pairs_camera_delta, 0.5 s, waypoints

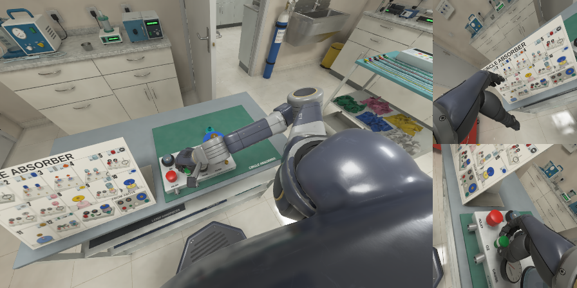R -118 109 597, -3 58 82, -92 -34 21, 21, tips 14 28 124, 25 64 125, 6 64 125, -10 43 56, -22 42 51. L -464 196 250, 0 59 81, 50 70 -51, 96, tips 15 12 123, 21 -106 124, 4 -106 125, -13 -107 122, -28 -104 102. Base. Head -30 54. Camera 628, 0 -59 -81

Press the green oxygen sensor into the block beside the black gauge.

R: position x=+0 y=-4 z=-5 rotation rx=-0.1 ry=+0.1 rz=-0.1 grip=+18 thumb thumb_x=+1 thumb_y=-8 thumb_z=+0 index index_x=-1 index_y=+10 index_z=+0 middle middle_x=+0 middle_y=+10 middle_z=+0 ring ring_x=+0 ring_y=-1 ring_z=+4 little little_x=+0 little_y=-2 little_z=+5 | L: position x=+0 y=+0 z=+0 rotation rx=+0.0 ry=-0.1 rz=+0.0 | base forward=+0 left=+0 turn_left=+0.0
